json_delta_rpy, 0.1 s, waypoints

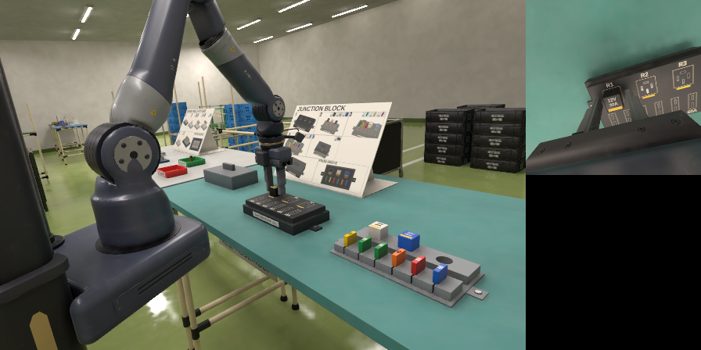R 429 -121 910, 1 0 -100, -40 -92 0, 42. Base. Camera -303 -529 1173, 83 50 -25, 50 -86 -9

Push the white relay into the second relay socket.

{"arm": {"position": {"x": -0.6, "y": -0.7, "z": 14.3}, "rotation": {"roll": 0.3, "pitch": 0.1, "yaw": 0.0}}}
